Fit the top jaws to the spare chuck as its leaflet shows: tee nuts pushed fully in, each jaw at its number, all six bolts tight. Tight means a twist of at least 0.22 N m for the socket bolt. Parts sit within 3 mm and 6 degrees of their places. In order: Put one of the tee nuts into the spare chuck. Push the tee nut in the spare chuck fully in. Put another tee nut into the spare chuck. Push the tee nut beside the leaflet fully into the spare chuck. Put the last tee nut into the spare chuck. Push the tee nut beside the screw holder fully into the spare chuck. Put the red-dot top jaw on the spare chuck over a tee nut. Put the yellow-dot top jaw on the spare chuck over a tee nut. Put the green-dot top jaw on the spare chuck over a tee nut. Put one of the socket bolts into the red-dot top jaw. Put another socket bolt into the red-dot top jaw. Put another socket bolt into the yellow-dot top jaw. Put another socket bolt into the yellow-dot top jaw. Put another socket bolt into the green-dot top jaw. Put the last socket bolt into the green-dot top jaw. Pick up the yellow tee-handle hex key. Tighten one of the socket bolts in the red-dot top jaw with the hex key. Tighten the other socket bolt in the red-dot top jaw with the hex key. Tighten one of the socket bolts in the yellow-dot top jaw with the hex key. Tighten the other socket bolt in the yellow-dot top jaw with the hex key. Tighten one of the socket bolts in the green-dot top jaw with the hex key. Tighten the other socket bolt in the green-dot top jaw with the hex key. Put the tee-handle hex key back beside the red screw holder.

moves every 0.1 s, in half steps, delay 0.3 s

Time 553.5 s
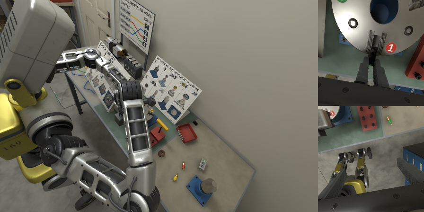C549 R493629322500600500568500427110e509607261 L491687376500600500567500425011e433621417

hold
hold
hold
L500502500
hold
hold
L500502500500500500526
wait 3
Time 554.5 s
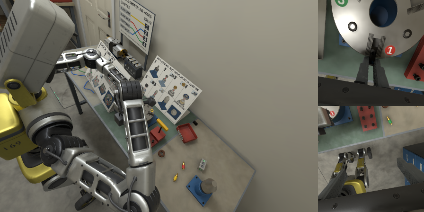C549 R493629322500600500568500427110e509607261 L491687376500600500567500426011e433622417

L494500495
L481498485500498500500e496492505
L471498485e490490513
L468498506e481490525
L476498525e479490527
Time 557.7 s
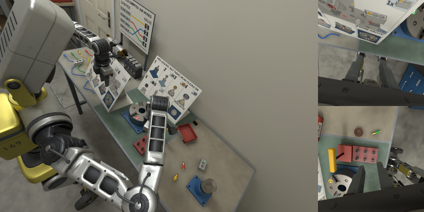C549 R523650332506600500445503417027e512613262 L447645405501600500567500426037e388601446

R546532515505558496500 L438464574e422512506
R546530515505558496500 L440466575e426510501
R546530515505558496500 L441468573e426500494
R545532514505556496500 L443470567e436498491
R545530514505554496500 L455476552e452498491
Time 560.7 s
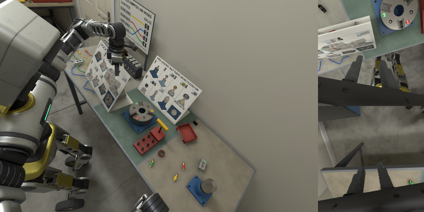C549 R521667249509599494427511567027e458616213 L469629404500600500515500401037e418602447

B513500505
L502502502 B528501511
R504504500 B541501515
B550501518
B553501519
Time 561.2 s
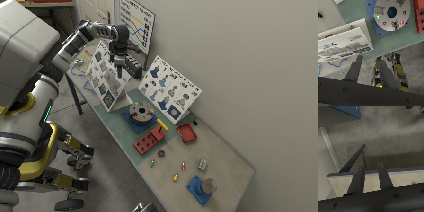C549 R526667250510599494427511567027e462616213 L474629404500600500514500401037e424602448

B550501518
B542500515
L496498500 B529500511
B513500505
B501500504
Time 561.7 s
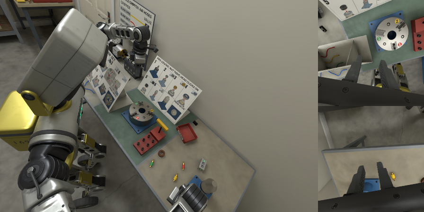C549 R560668265509599495422511562027e496616223 L498629416500600500522500402037e443602454

B497500508
B498500514
B500500521
R502500502500498500500 B500500528
B499500535
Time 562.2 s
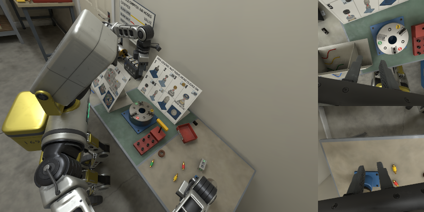C549 R563667269510599495420511560027e502616226 L495629418500600500524500403037e441602456

L498500502 B499500541
B499500546
B498500551
B498500557
R499500502 B498500562
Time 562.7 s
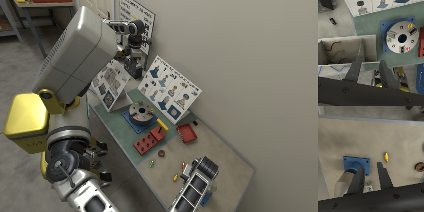C549 R570667292510599497411511545027e516616238 L480629428500600500540500408037e422602457

R501500503 B498500566
L500500500500498500500 B497500569
B497499573
B497499576
L500500500 B498500578
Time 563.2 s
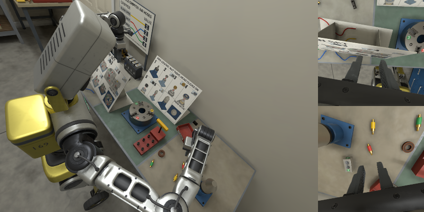C549 R574668330511599500403511522027e534616262 L452629438500600500562500422037e391602452

B498500580
R499500501 B497500581
B497500582
L499500498 B497500582
B497500582
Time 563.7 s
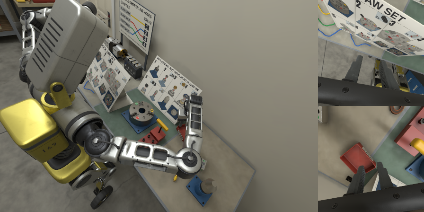C549 R566668375510599503401511491027e549616298 L417629440500600500583500444037e354602435

B497500581
B497500580
B497499578
B497499575
B498500572
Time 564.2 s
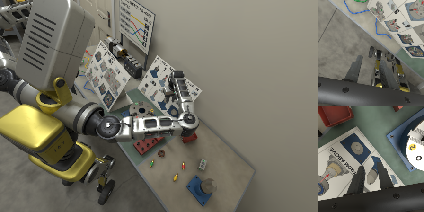C549 R543668415509599506409511461027e551616337 L381629431500600500596500473037e323602407

B498500569
B498500565
B498500560
B498500555
R502500500 B498500550
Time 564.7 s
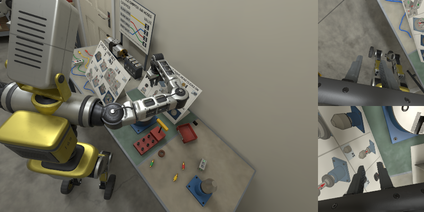C549 R518668441507599508421511439027e543616371 L357629417500600500600500497037e305602375

B498500545
L502500502 B498500539
B499500533
B499500526
R502500500 B499500520
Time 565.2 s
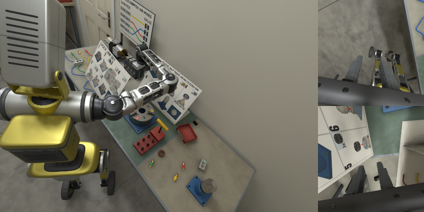C549 R493667457506599509435511425027e533616391 L340629401500600500599500517037e298602352

R502500498 L500500500500502500500 B500500513
R502500498 B500500506
L502500502
hold
hold
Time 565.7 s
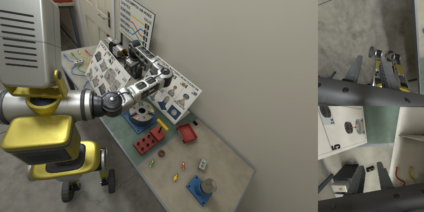C549 R486668460505599510439511422027e528616398 L336629397500600500598500522037e297602343

hold
R497512510502516502500
R491522519504532503500
R486532528504544503500
R485540534505554505500
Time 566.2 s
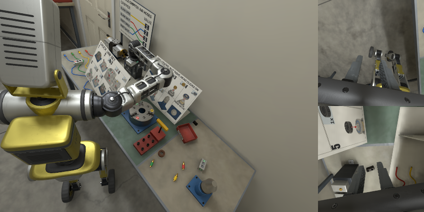C549 R486668461505599510435511425027e528616398 L336629397500600500598500522037e297602343

R485542536507558507500
R485542536507558507500
R483542536505558505500
R483542536505560505500
R483540536507560507500
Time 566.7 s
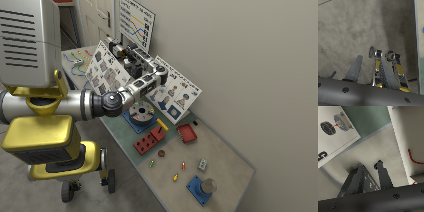C549 R482679470506599512406510466027e521619405 L336629397500600500598500522037e297602343

R485540534509558507500e469508522
R485540534507556507500e467514522
R486536532507552507500e467520522
R489530525505540505500e474514515
R492520517505528505500
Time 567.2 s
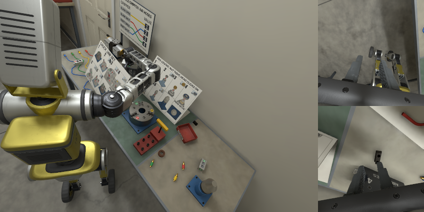C549 R478690480507599514403504522027e512623412 L336629397500600500598500522037e297602343

R497510510504516503500
hold
R500500500
hold
R500502500
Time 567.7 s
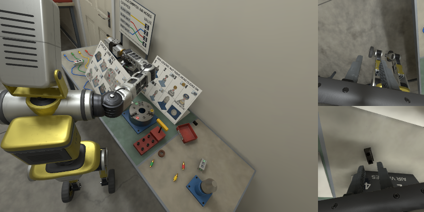C549 R476695484508598516410500545027e508626415 L336629397500600500598500522037e297602343

R500516500
R502530500
R504534503498500500500
R501528504
R500516502
hold
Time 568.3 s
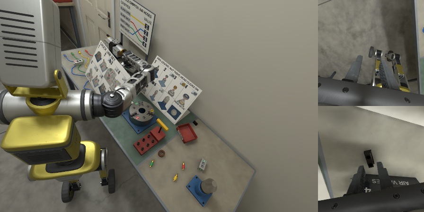C549 R476701484508599515410500544027e507628415 L336629397500600500598500522037e297602343

hold
R500500500500500500473
hold
hold
hold
hold
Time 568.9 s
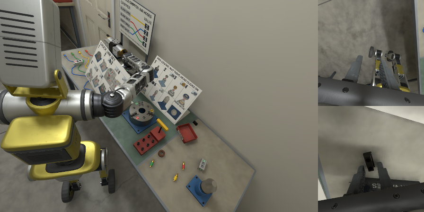C549 R476703485508599515410500544011e506629415 L336629397500600500598500522037e297602343

hold
R499476496
R495446491
R495420491
R495408489500496500500
R500404482500486500500
R508410471498474500500
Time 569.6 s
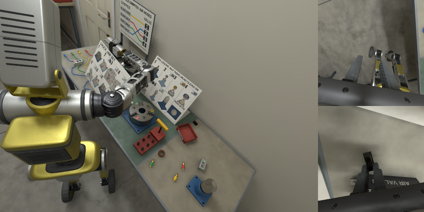C549 R476695483508599515410500544011e508625414 L336629397500600500598500522037e297602343

R516426460498458502500
R521446452498448502500
R523466449498444502500
R525480451500444502500
R525490453502446502500
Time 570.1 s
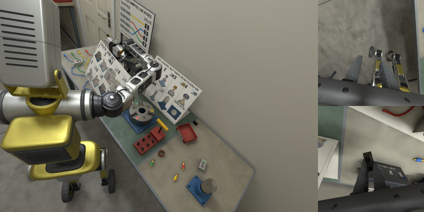C549 R478670474502599517401500515011e519617407 L336629397500600500598500522037e297602343

R522494457502450502500
R519498466502460502500
R513500478502472500500
R506502489500486500500
R501500496500496500500
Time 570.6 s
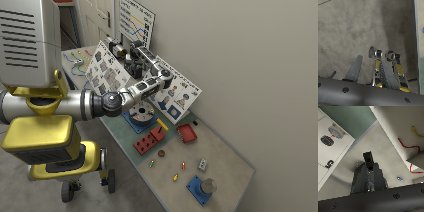C549 R484667463493598517405498470011e531619395 L336629397500600500598500522037e297602343

hold
hold
B500500499
B501500491
B503500477
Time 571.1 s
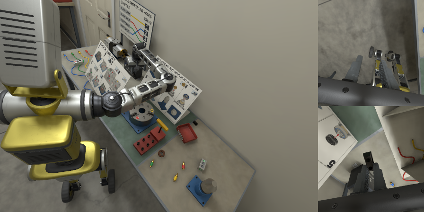C549 R485667460491598517408498461011e533619393 L336629397500600500598500522037e297602343

R502502500 L502500502 B505500462
R504502500 B507500449
B508499439
B508499433
R502500498 L502500500 B508500433
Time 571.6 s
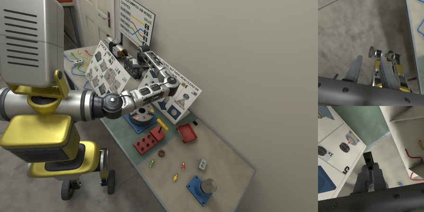C549 R503667453494598518404498474011e539619382 L346629410500600500600500509037e299602359

B508500437
R498498500 B507500444
Re498492502 B506499455
B504500469
R498500501 B502500485
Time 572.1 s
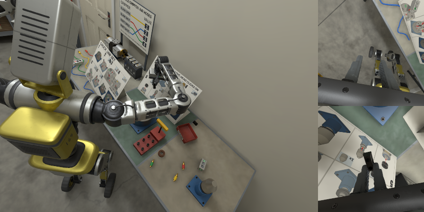C549 R529667436497598519400498496011e550619356 L367629429500600500599500486037e311602392

R496500501 L496500499
hold
hold
hold
R477502498500492500500
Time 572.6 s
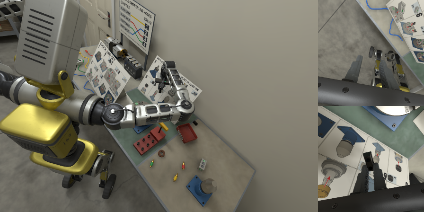C549 R534667431499598519400498501011e551618350 L373629433500600500598500481037e315602400

R449506498502484499500
R426508496504478499500
R413508496504474501500
R407510495504472501500
R407514496502472499500
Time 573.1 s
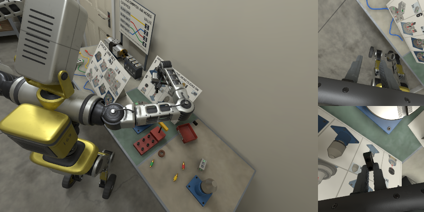C549 R522669430497598521401499488011e551618351 L373629433500600500598500481037e315602400

R419532492502476499500
R438554487502482501500e493506519
R465564481502490501500
R490562478
R502544472
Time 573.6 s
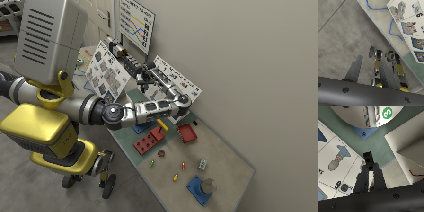C549 R501678428492597522406500467011e549619358 L373629433500600500598500481037e315602400

R506520471
R505506482
hold
hold
hold
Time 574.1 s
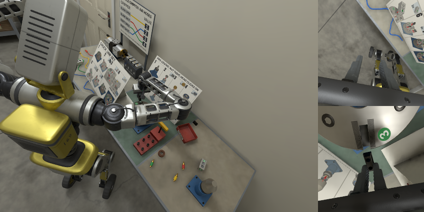C549 R501686422492597523406500467011e550623354 L373629433500600500598500481037e315602400

hold
R501498496
R502500491
R501500489
R500500492
R498500494
hold
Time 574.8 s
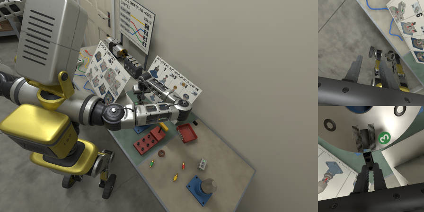C549 R501686421492597522406500467011e551623353 L373629433500600500598500481037e315602400

R501496498500502500500
R503496497500506500500
R505498494496510499500
R507502494491514496500
R505502494491512496500
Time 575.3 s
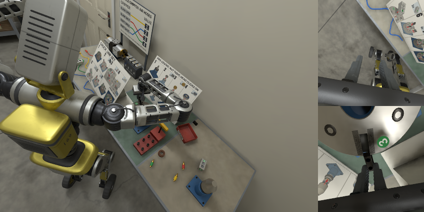C549 R502686420493597523405500469011e551623352 L373629433500600500598500481037e315602400

R504502491493508498500
R504500491496506499500
R503500489
R503500489
R504500491
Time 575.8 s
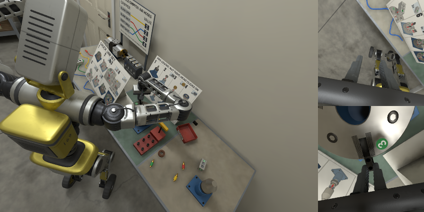C549 R503687418496598517403500477011e550623353 L373629433500600500598500481037e315602400

hold
R499500498
hold
hold
R500500500500500500527
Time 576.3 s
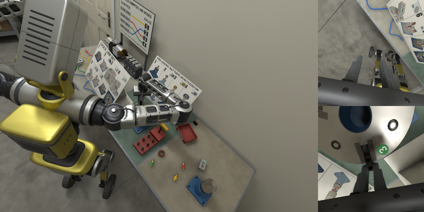C549 R503687416496599516402500478011e551623351 L373629433500600500598500481037e315602400

hold
hold
hold
R499500504
R495500520
R497500534496500499500
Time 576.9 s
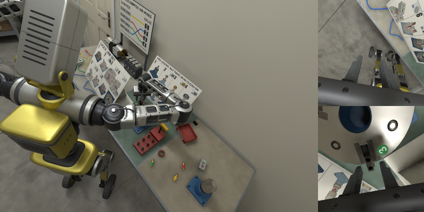C549 R503687416496599516402500478038e551623351 L373629433500600500598500481037e315602400

R514500527484500496500
R532500511476500495500
R531500493478500496500
R519500478487500498500
R510500476
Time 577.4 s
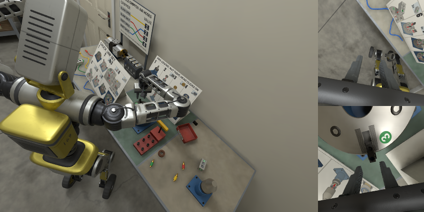C549 R507687421499600504402500478038e548622359 L373629433500600500598500481037e315602400

R507500479
R505500482
R504500486
R502500491
hold
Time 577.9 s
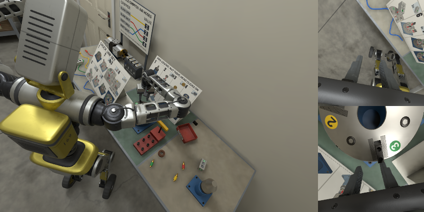C549 R510687415500600500402500478038e550622356 L373629433500600500598500481037e315602400

hold
hold
R498486513499500498489e496488514
R501468525499502498500e492478521
R524444526502514499500e497478503
R550424521502526499500
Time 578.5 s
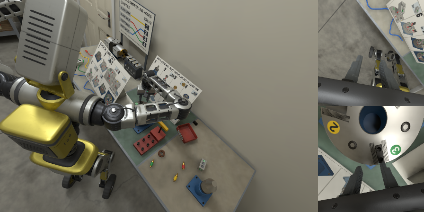C549 R510686415500600500402500478038e549621356 L373629433500600500598500481037e315602400

R563422515500532500500
R567422516500534500500
R567422516501534498500
R568424514501534498500
R573426508501536498500
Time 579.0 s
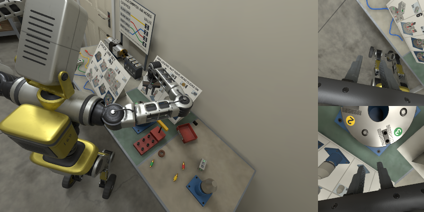C549 R521669421500600500400500499027e550616354 L373629433500600500598500481037e315602400

R576432503501540498500
R583442493502546499500
R590454480502552499500
R593470467503556497500
R590482459503556497500e508500464
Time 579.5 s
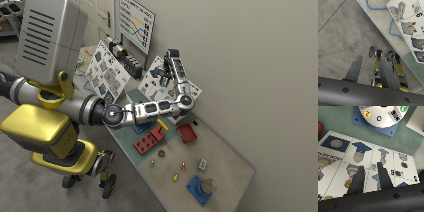C549 R541648423502600502406501534027e549612352 L373629433500600500598500481037e315602400

R590496451504556499500e510502462
R588504445504558499500
R588508443504558499500
R588508444504556499500
R588506443504556499500
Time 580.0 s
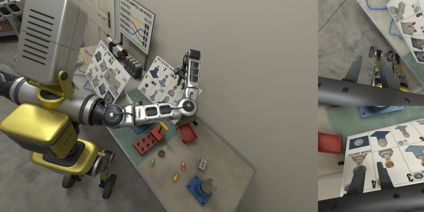C549 R566643412503600503437499578027e552613342 L373629433500600500598500481037e315602400

R586508446504556499500
R585514448504556501500
R582522451504558501500
R573538458504558499500
R563554472506558498500
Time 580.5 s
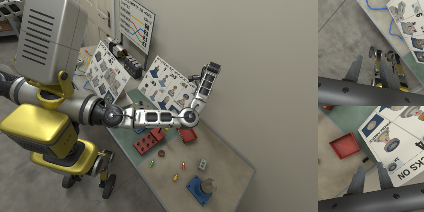C549 R593645394505600505493495600027e553617335 L373629433500600500598500481037e315602400

R544570487506554500500
R527580500504546501500
R512584511504538501500
R501582518504534501500
R497582520504530499500
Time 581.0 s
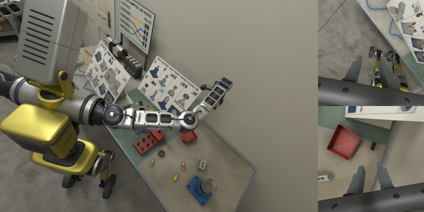C549 R607662388507600506544491589027e553620334 L373629433500600500598500481037e315602400

R496582522504528499500
R496582522504528501500
R497576520504526501500e501508525
R496562516502522501500e500506523
R497546511502516501500e499508519
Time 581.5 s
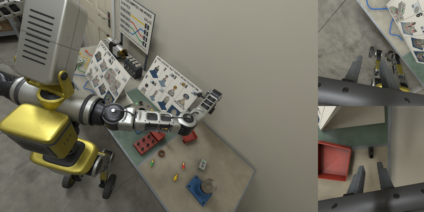C549 R607685393509599507569488572027e553625337 L373629433500600500598500481037e315602400

R500526506502508499500e501508510
Re501502502
R500498500500500500500
R500498500
hold
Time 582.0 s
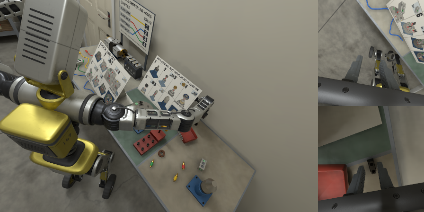C549 R607696396510599508577488562027e553626341 L373629433500600500598500481037e315602400

hold
hold
R500516500
R502532501500498500500
R503536503
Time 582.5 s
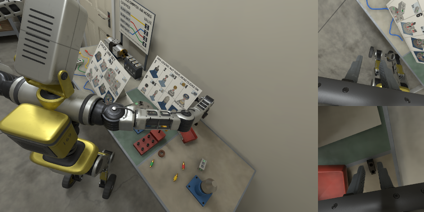C549 R607696396510599507577488562027e553626341 L373629433500600500598500481037e315602400

R503530503500498500500
R501516502
hold
hold
hold
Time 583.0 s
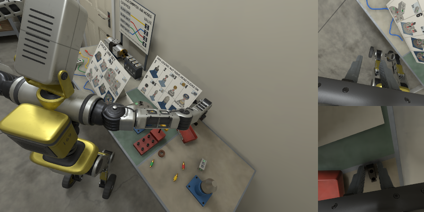C549 R607703397509599508577488563027e552629344 L373629433500600500598500481037e315602400

R500500500500500500473
hold
hold
hold
hold
hold
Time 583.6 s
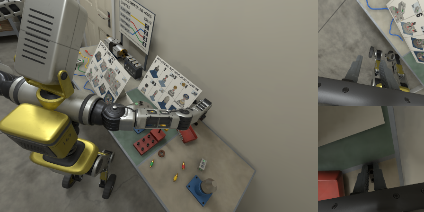C549 R607703397509599508577488563011e552629344 L373629433500600500598500481037e315602400

R499476496
R498446492500496500500
R499418488499486498500
R502404485498478499500
R505398482498474499500
R505398482498474499500
R503398480496472499500
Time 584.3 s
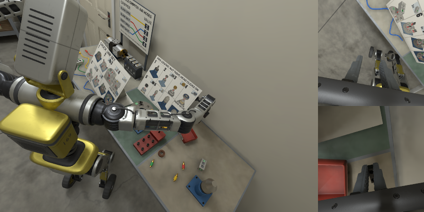C549 R607684394509599508568488572011e553624337 L373629433500600500598500481037e315602400

R499398484495470497500
R487400491495464497500
R471404502495456497500
R447422519495448497500
R427442536493444496500e496484499
